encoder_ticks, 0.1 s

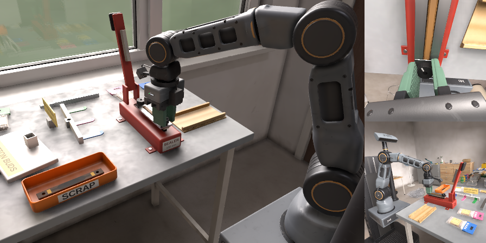R joints -27 12 100 0 68 10, 438 197 85, -1 0 -100, 30 -95 0, 24. Torso joints 240. Camera -150 563 504, 69 -50 -53, -56 -83 5
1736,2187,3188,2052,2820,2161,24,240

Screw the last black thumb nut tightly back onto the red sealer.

1738,2188,3184,2051,2826,2472,0,240
